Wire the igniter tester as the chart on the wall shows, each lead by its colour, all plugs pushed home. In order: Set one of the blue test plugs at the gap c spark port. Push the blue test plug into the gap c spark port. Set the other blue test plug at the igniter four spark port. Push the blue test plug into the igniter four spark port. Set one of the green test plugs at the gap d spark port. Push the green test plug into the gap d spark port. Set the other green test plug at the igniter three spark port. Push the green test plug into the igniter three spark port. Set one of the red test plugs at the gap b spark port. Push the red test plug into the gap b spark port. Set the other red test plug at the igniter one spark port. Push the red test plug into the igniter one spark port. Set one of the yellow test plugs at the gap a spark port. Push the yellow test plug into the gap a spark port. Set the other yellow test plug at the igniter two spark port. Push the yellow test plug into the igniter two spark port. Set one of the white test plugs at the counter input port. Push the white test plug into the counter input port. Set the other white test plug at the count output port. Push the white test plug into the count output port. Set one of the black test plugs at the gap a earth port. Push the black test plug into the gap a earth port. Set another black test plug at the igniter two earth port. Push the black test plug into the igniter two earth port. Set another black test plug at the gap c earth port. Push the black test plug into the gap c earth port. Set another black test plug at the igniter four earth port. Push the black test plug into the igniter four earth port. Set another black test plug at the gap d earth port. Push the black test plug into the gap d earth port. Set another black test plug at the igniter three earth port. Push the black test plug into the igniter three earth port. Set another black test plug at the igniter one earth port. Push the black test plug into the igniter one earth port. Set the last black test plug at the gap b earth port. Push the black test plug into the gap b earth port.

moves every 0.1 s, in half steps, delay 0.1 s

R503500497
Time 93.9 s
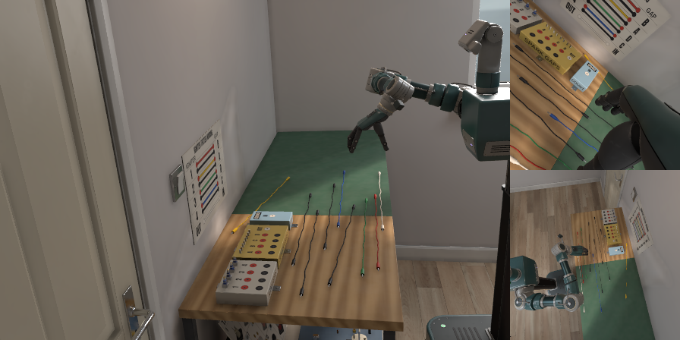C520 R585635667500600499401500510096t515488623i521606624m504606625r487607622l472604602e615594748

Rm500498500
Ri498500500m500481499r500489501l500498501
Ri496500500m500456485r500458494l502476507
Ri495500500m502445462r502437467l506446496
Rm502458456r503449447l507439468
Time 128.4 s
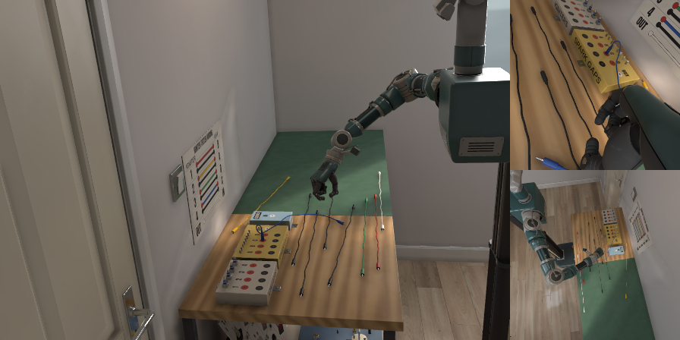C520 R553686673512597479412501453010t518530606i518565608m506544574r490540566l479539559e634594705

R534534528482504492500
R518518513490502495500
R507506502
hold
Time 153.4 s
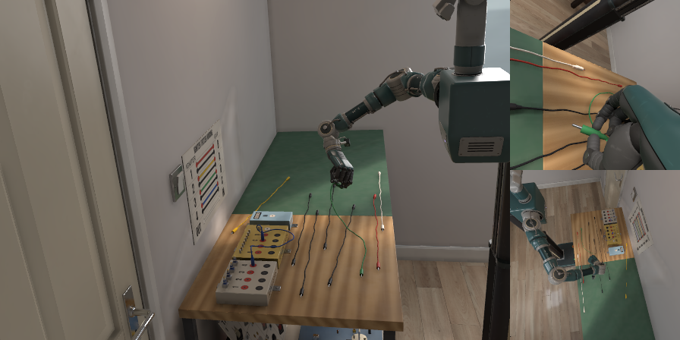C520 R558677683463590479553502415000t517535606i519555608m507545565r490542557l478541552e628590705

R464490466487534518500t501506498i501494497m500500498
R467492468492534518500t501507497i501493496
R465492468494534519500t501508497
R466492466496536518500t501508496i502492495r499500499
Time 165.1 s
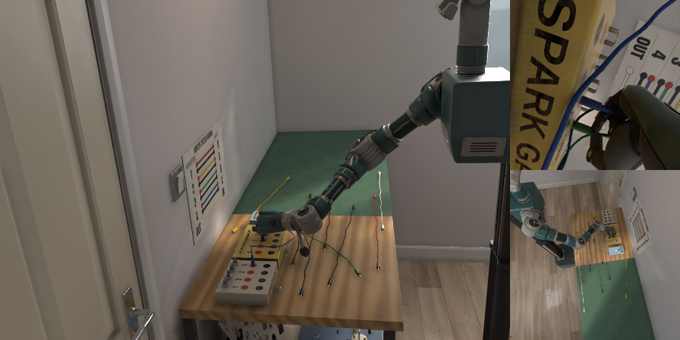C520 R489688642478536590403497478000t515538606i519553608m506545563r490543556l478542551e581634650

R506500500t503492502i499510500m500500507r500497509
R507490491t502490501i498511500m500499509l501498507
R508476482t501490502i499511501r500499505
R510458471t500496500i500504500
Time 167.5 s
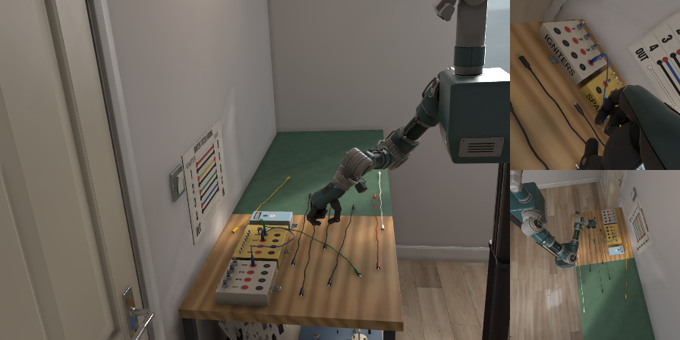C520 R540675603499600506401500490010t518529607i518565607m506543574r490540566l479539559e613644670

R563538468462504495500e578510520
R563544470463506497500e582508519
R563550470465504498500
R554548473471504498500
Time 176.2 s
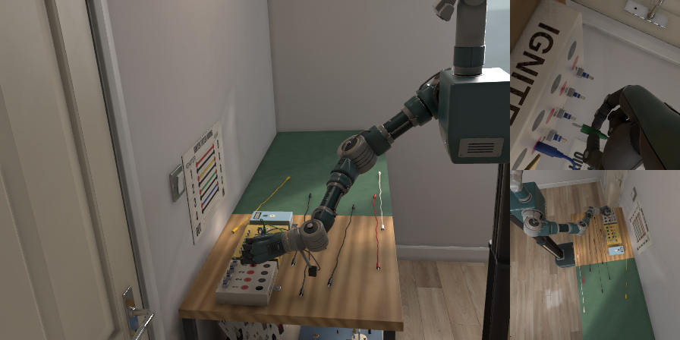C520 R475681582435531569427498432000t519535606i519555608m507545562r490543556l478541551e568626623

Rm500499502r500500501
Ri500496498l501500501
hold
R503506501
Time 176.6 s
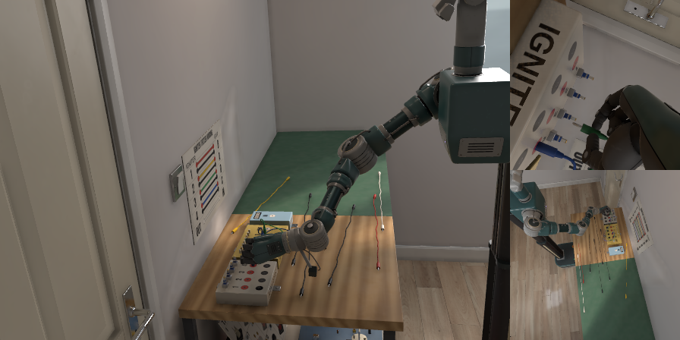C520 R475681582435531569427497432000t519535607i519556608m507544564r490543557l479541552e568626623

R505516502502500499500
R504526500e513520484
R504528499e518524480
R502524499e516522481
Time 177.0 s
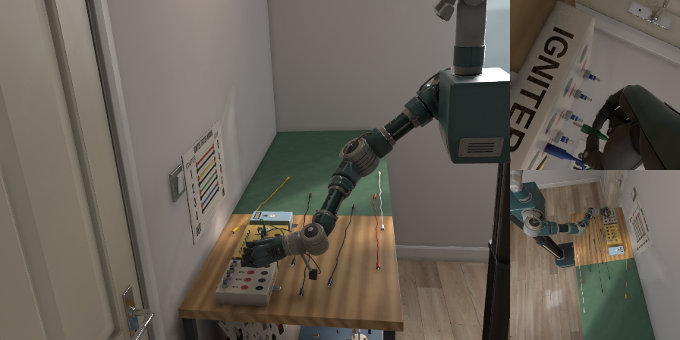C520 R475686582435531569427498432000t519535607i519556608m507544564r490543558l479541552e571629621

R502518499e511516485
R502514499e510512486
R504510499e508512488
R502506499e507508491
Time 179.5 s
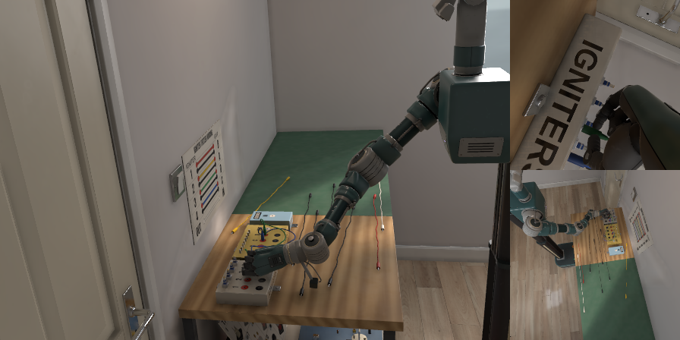C520 R475690582435532569427499432002t517534606i519557608m507545563r490543556l478541551e575634618

R501478502494500496500t500498500
R500480500494500496500
R500486500497500497500t500501500i499502500m500499504r500499502l500499502
R502494499m500498507r500498506l501498505
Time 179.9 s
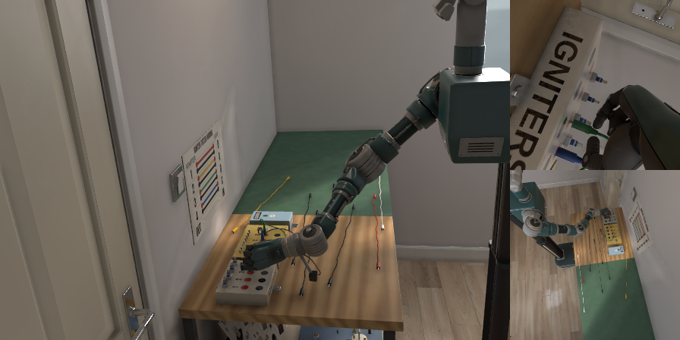C520 R475687583436536568427498432005t517532606i518559608m507545564r490543557l478541551e574633622

Rm500498508r500499504l500499504
Rt501503500i501496500m500500508r500498508l501499506
Rt501505500i501494500
Rr500499504
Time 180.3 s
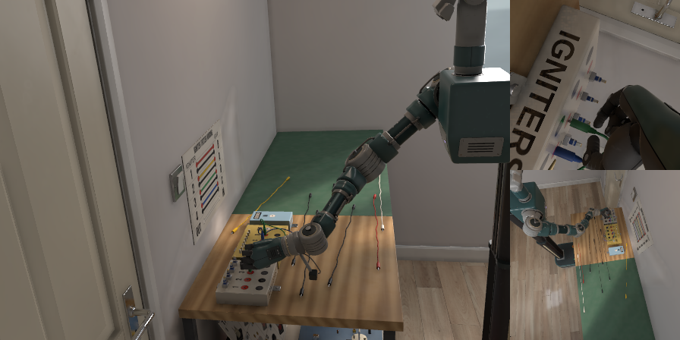C520 R475687583436536568427498432000t518536607i519556609m507543574r490540566l479539559e574633622

Rt500503500i501494499
Rt500497499i500499499
Rt500504496i501492495m500500498r500500499l500500499
Rt501512492i502486491m500500497r500500497l500500498
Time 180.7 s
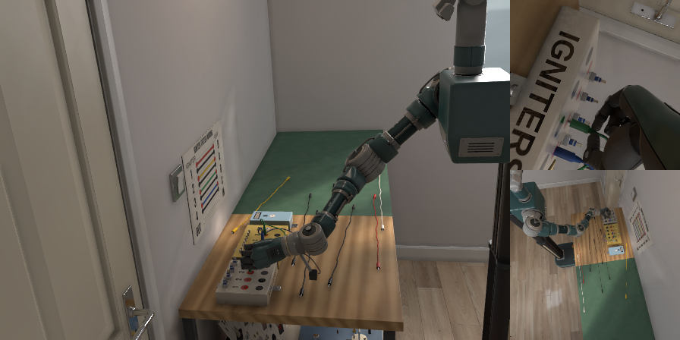C520 R475687583436536568427498432000t518536605i519553607m507544573r490540565l479539559e574633622

Rt502518490i504483489m500500497l501500497
Rm500500497r500500497
Rm500500497r500500497l501501498
Rt502517490i504484489m500500497r500500497l500500498
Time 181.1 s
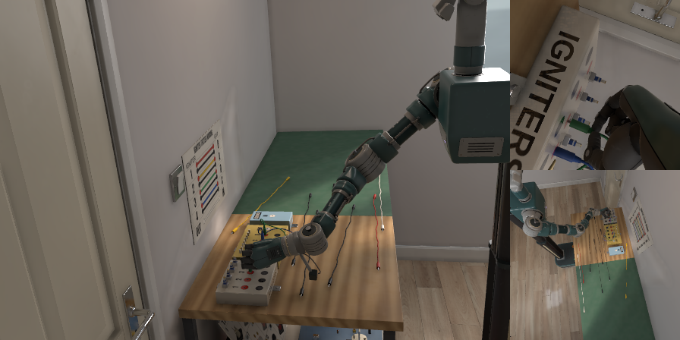C520 R475687582436536568427498432000t518538605i519552607m507544569r490540562l479540555e574633622

Rm500500497r500500497l500500498
Rm500500497r500500497l500500498
R502500499
R504504499m500500497r500501498l500501498
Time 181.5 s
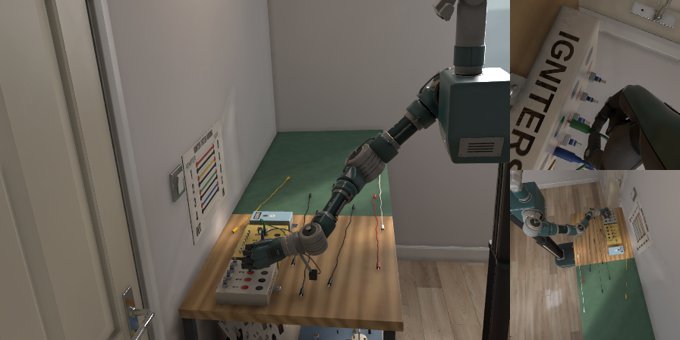C520 R475687582436536568427498432000t518538605i519552607m507544566r490540559l479540553e574633622

R504510499
R504516500
R505520502i504483488m500501498r499501498l500501499
R505524502
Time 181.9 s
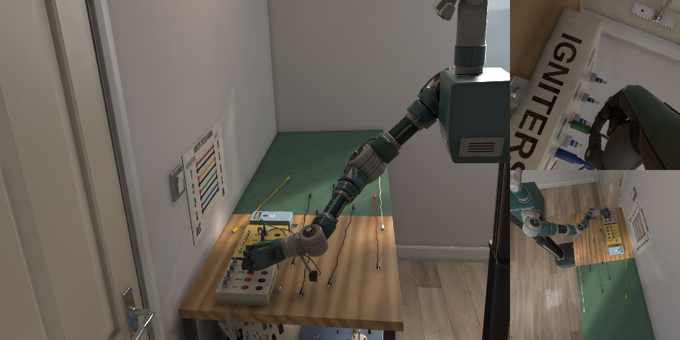C520 R475688582436535568427498432000t517538605i519552607m507544563r490541557l478541552e574633620

R505522502
R508526504r500502499
R508530504
hold
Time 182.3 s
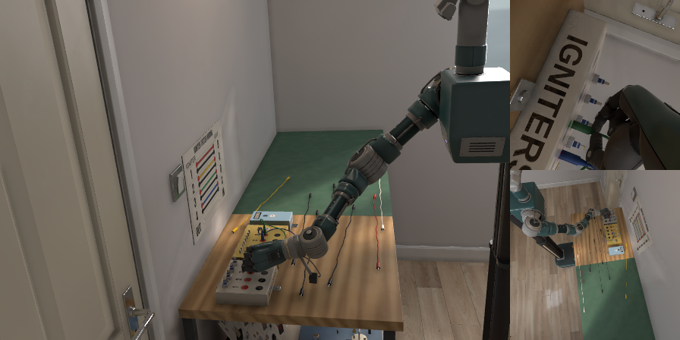C520 R475689582435535568427497432000t515538605i519552608m507545563r490543556l478541551e575634619

hold
hold
Rt506524483i506477481
Rt506526481i506476479e512516493
Re519522493
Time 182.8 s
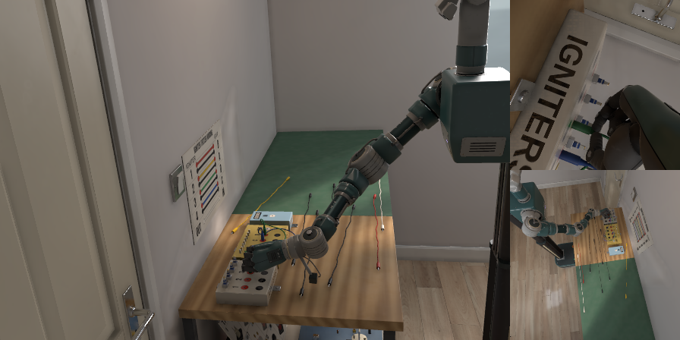C520 R475689582435535568427497432000t515538605i519552607m507545563r490543556l478541551e575634619

R508528504
R506520504t505517489i504484487m500499503r500499502l500500501e512514498
R506512504t503503498i500500496m500498507r500498506l501498506
R504506505t502492502i498511500m499499509r500496507l501498507
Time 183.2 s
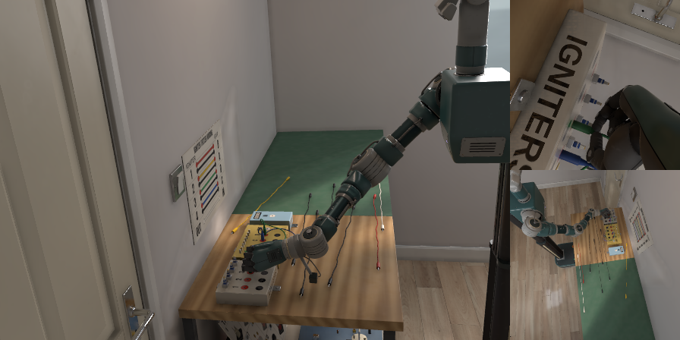C520 R475689583436536568427498432000t516539605i519555606m507543567r490541560l479540554e577636619

R504500500t502489503i498512501m499500505r500498507
R511488494t502488503i498511501m500500502l500500504
R518470485t500495500i499504500m500500502r500500502l500500502
R522458479t500500499r500500502
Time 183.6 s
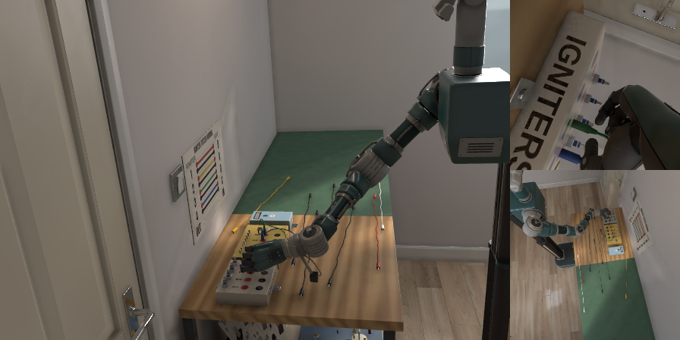C520 R476687581436536568427498432012t518527607i517566607m506543571r490540565l479539559e577637622

R526450478500498500500i500498500m500500503
R534438481496494495500
R545430496495486491500
R562440528493478488500
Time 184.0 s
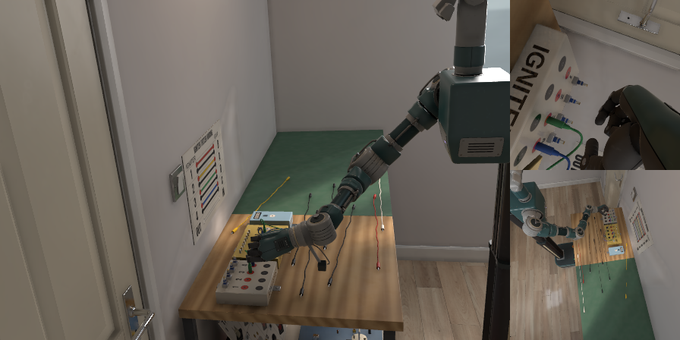C520 R483675578434540564430499428010t518529607i518565607m506543574r490540566l479539560e578637631

R574460562490474485500
R579476579489472481500
R576484583489470481500
R571490580488470479500
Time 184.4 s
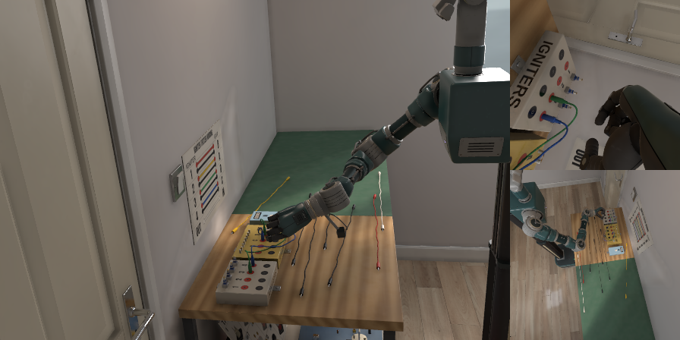C520 R500669593428554544448501414010t518529607i518564607m506543574r490540566l479539560e587634660

R565494578490470478500
R562496575492468478500
R559500572492468478500
R556500571493468477500
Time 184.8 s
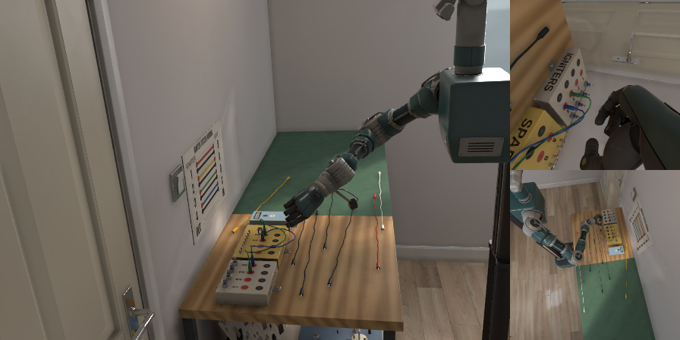C520 R513668608430567524469502405010t518529607i518564607m506543574r490540566l479539560e598620683

R555500567493470477500
R552500564493472477500
R548502559495474476500
R535502547497480482500
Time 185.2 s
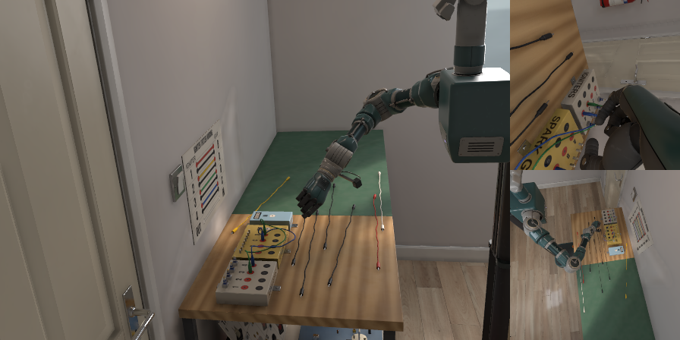C520 R524669620438578508490502401010t518529607i518564607m506543574r490540566l479539560e603599696

R520500531498488490500
R515502518499490492500
R517502511499490492500e472428493
R513500517502492493500e471430490
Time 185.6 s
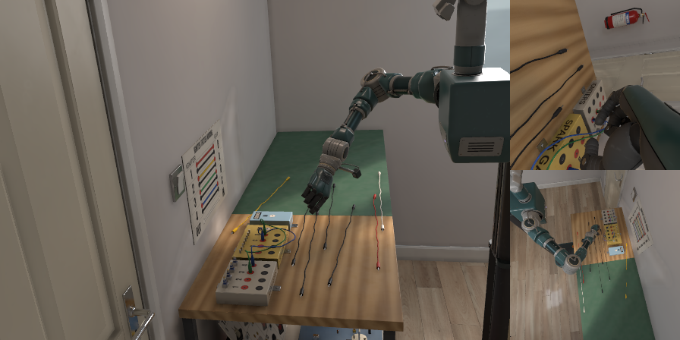C520 R528669624442581502498501400010t518529607i518564607m506543574r490540566l479539560e599584697

R511502524504496494500
R512500521504496494500e511490507
R522502519501488491500e534526517
R536502534498478484500e562544530
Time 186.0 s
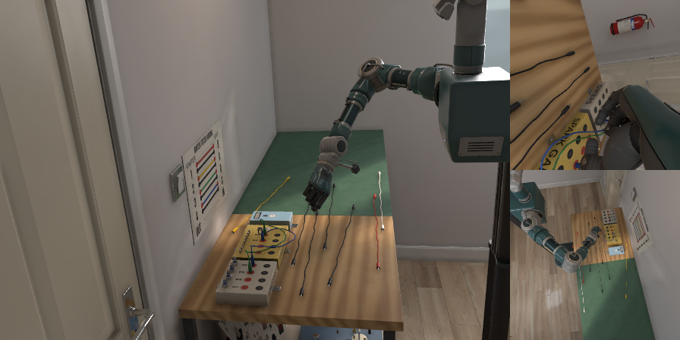C520 R530670629446584501502503400010t518529607i518564607m506543574r490540566l479539560e601580698

R546498549499472481500e565544527
R551502558502470478500e555530520
R550504560504470477500e532508512
R550506558506468476500
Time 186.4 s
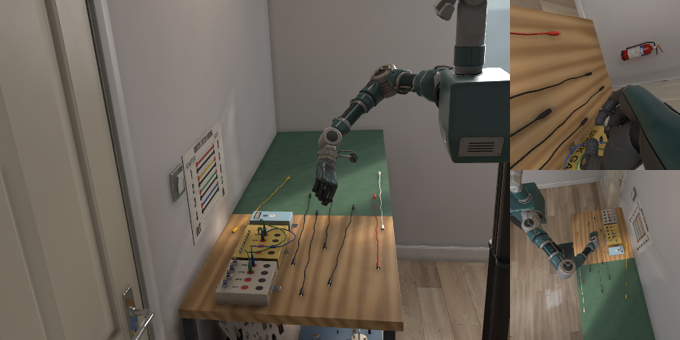C520 R541670640460591492523501403010t518529607i518564607m506543574r490540566l479539560e612585702

R548506561509468478500
R550508560511468479500
R551510562511470479500
R552510564511470479500e493492498
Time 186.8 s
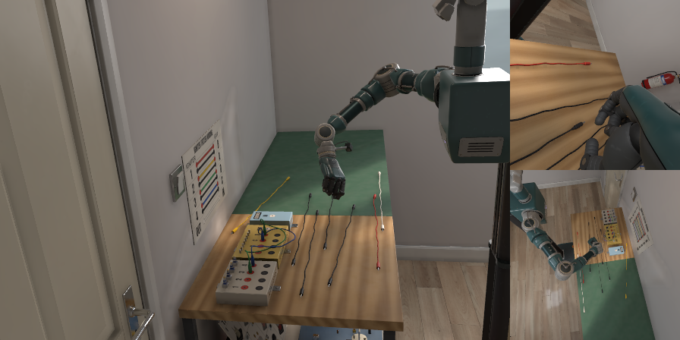C520 R551672653476597490544501410010t518529607i518564607m506543574r490540566l479539560e614585703

R552512564513468478500
R552512564516468479500
R552514566518468480500
R555514567519470482500
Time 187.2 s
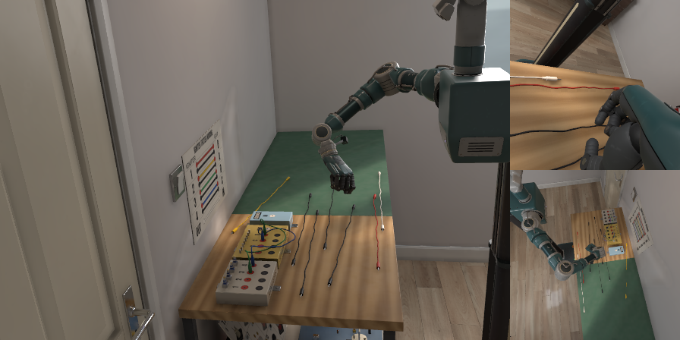C520 R563675667492600495563501423010t518529607i518564607m506543574r490540566l479539560e614584703

R556516569519470482500
R558518570519468482500e500498500
R559522572520468484500e507504502
R560524576520468486500e514510503
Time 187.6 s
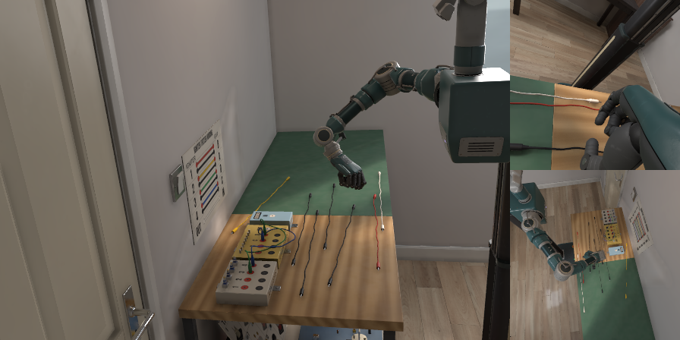C520 R577679684505600508581501441010t518529607i518564607m506543574r490540566l479539560e615584703

R563526577521470488500
R564528579522470490500e526514505
R565530578522470492500e526516505
R562532575521472492500e523514504
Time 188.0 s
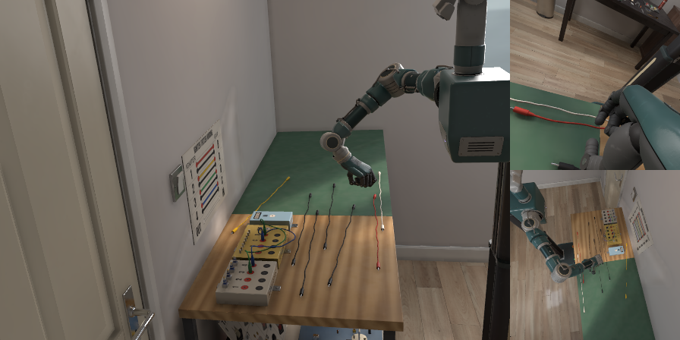C520 R589685699509597522590502457010t518529607i518564607m506543574r490540566l479539560e620586704

R555532567517478494500e520512503
R546526553512484493500e518516502
R532518535509488495500e513512501
R516508515e509506501
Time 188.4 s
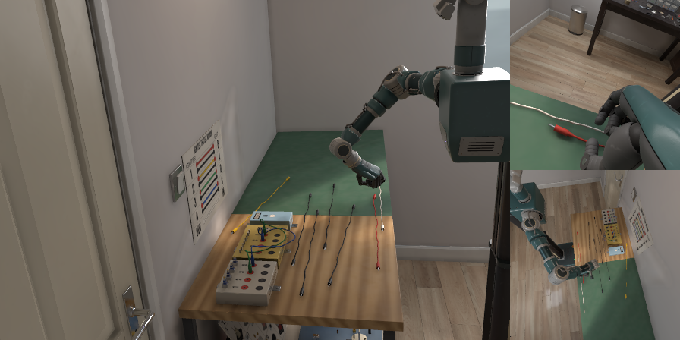C520 R599690712510594532595501470010t518529607i518564607m506543574r490540566l479539560e624589705

hold
hold
hold
hold
R505516509500502500500
